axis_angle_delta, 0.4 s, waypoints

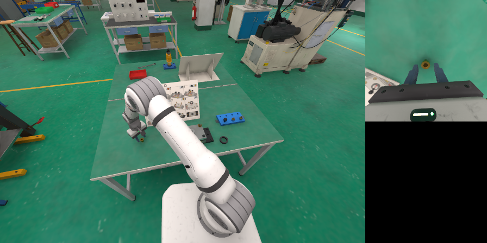R 517 385 846, 1 0 -100, -70 72 -1, 41. Base. Camera 1 144 1601, 64 -5 -76, -8 -100 0

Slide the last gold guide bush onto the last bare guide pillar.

position: 0.1 -0.2 -1.5; rotation: 0.76 0.65 0.00 0.7
base: 0.0 0.0 0.0
